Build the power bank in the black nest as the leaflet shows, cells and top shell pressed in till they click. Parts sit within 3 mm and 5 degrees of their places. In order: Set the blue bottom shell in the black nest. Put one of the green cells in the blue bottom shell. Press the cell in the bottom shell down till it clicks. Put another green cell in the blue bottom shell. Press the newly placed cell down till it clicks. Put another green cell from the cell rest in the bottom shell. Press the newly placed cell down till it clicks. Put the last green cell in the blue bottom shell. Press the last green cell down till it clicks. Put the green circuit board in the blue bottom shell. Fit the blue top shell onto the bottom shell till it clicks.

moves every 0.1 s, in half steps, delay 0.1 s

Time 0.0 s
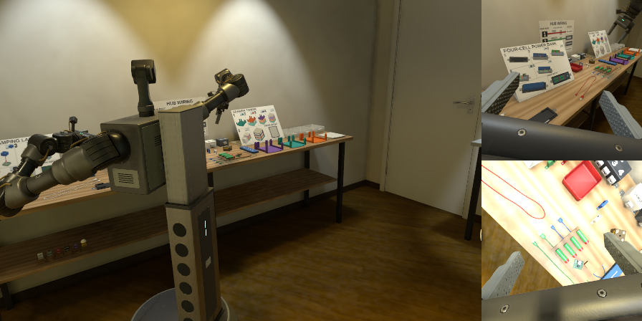C517 R460586772466590528497470595110e497530692 L334575627524507597594521475110e291608518

hold
B500500498
B500500491
B500500482
B500500473
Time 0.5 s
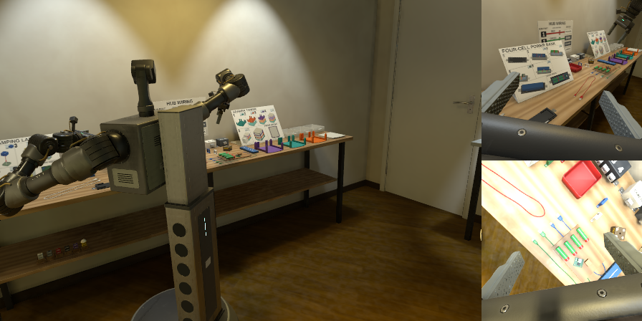C517 R464586771467590528499470595110e499530690 L335575629527507596594521473110e289608521

R504500499 B500500465
B500500457
B500500449
R502500500 B500500443
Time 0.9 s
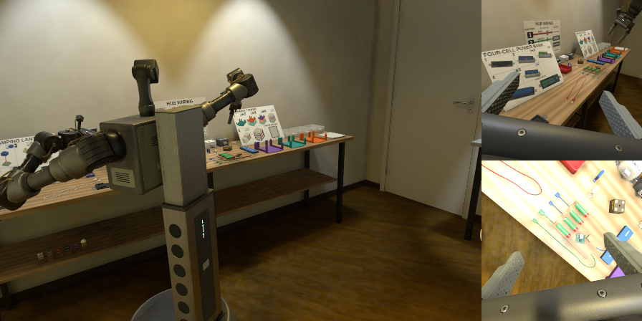C517 R488586764471590532511470595110e512530679 L341575639538507592590521461110e283608537

L502500502 B500500437
R502500500 B500500432
R502500498 B500500426
B500500423
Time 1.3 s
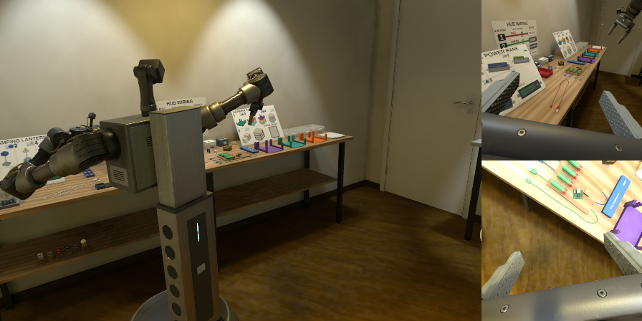C517 R524586746478590537530470591110e530530658 L355575653556507582580521444110e277608566

B500500419
B500500419
B500500416
B500500418
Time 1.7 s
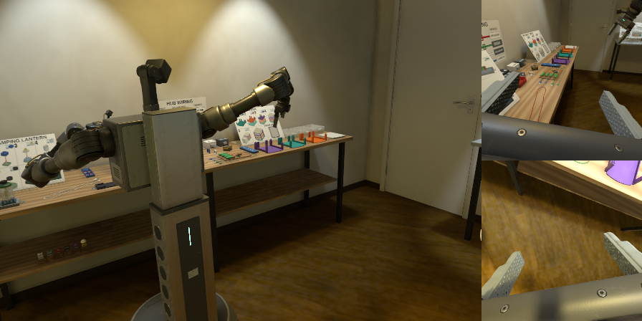C517 R561586714488590542551470581110e546530627 L375575666575507566564521426110e278608600

B500500419
B500500419
B500500423
B500500426
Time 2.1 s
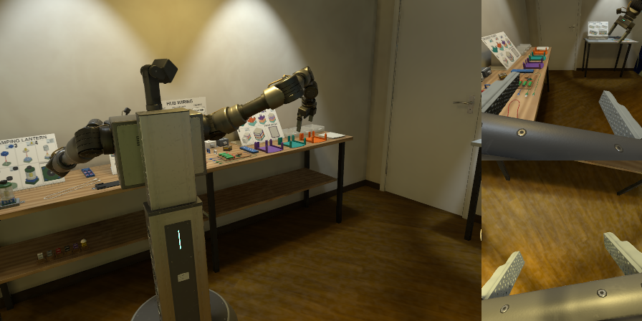C517 R589586676498590543569470566110e553530595 L396575673588507547544521413110e287608633

B500500432
B500500436
B500500444
B500500451
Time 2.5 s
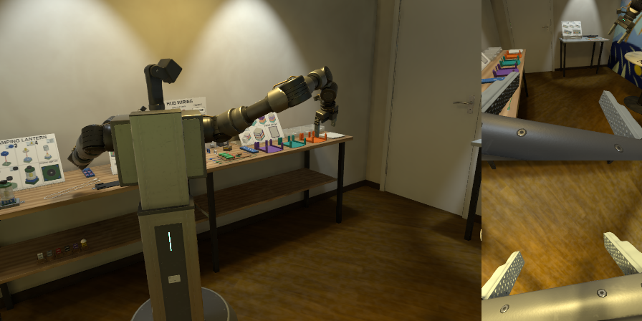C517 R604586642506590543580470552110e554530569 L415575676595507529527521406110e299608657

R498498502 B500500457
L498500500 B500500465
R498500502 B500500474
R498500502 B500500483
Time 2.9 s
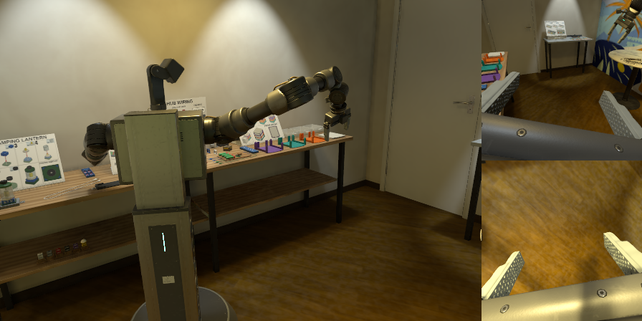C517 R610586621511590542585470543110e552530555 L425575675598507518517521404110e308608669

R499500504 L496500501 B500500492
hold
hold
hold
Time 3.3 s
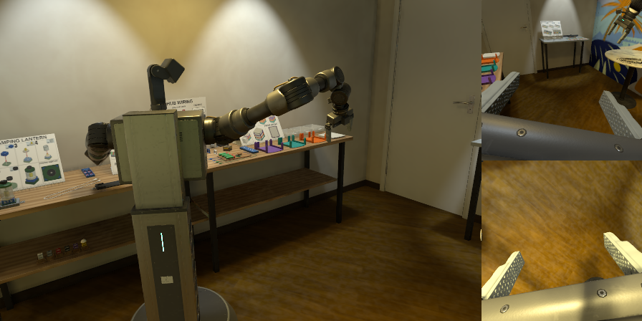C517 R610586619511590542586470542110e552530553 L426575675598507517515521403110e309608670

hold
L478502522499492504460
L454506547497482509500
L433508567494472511500
L422510577492468512500
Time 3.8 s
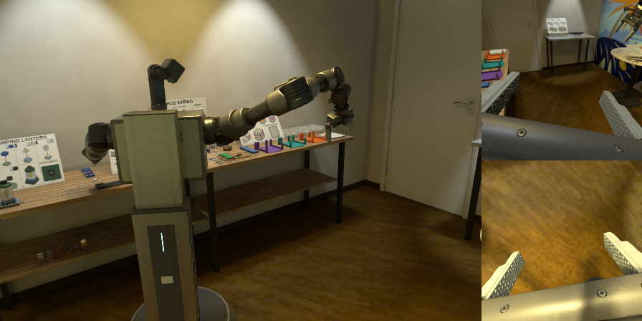C517 R610586619511590542586470542110e552530553 L420576682596511525522521405103e301603668

L415512582492466514500
L415512582492466514500
L413512579492464514500
L408514576490464512500
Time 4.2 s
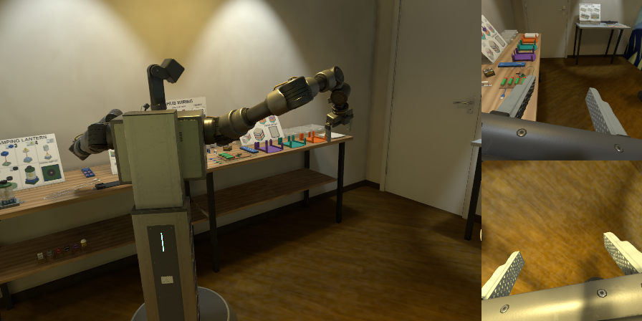C517 R610586619511590542586470542110e552530553 L402578699586522547543518412070e290595662

L402514564488464512500
L397514557488464510500
L392514546488466510500
L391518538488466510500
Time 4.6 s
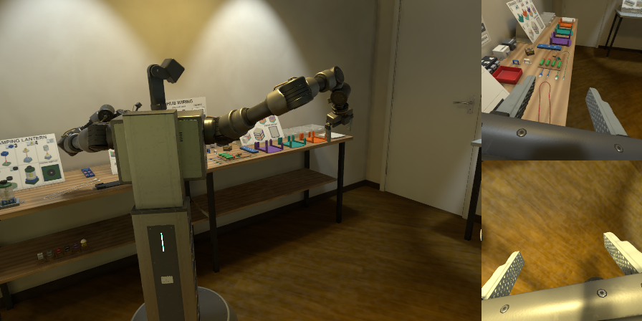C517 R610586619511590542586470542110e552530553 L381581712569532564563515424070e280588654

L385518529487464508500
L384518519485464509500
L384516509485466507500
L385516502485466507500e462464448
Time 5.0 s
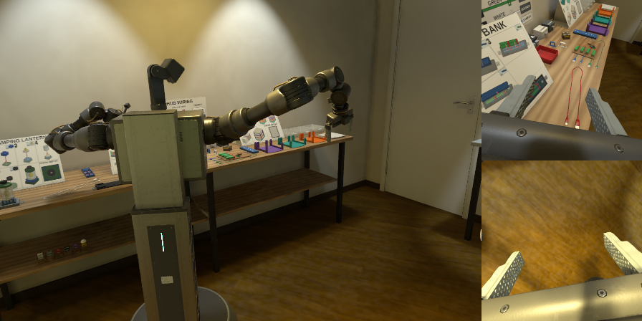C517 R610586619511590542586470542110e552530553 L357585717550543575579513440070e271582644

L382518501485464507500e461454442
L382518501485464505500e465458443
L383518503484466503500e470462444
L383520507484466503500e482468457
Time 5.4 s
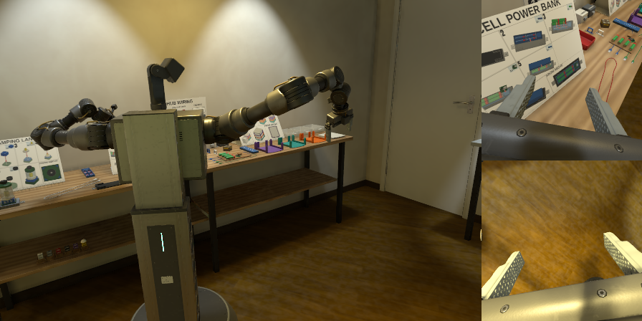C517 R610586619511590542586470542110e552530553 L332588717528553580591510461070e264574632

L382516513484466503500e486472468
L383516517484466501500e491472475
L385518519484466499500e495474485
L386516523484464499500e499476494
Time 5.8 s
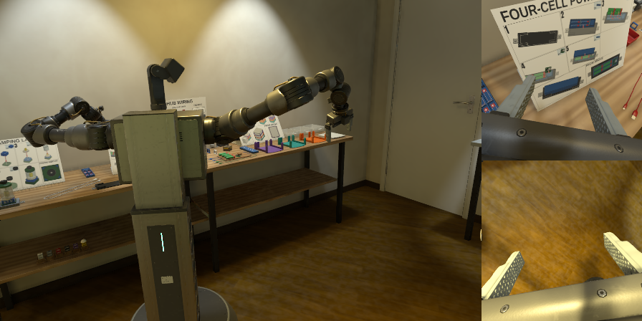C517 R610586619511590542586470542110e552530553 L308592720509562578598508483070e262568626

L387516526484464499500e503476504
L390516530486464499500e506470511
L392520534485464497500e510474521
L394524533485466497500e514478530
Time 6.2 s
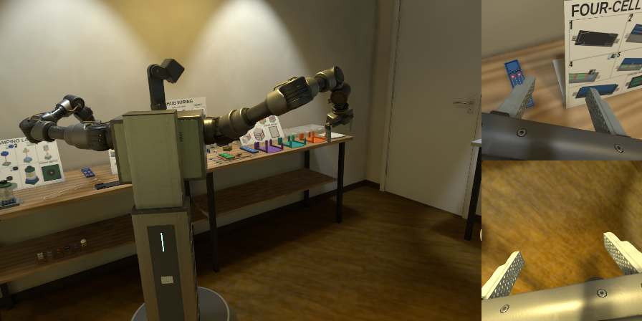C517 R610586619511590542586470542110e552530553 L284596725491571570600505508070e263563627

L400538532485466495500e517482536
L406552531487464494500
L419570527487464494500
L434586520487466494500
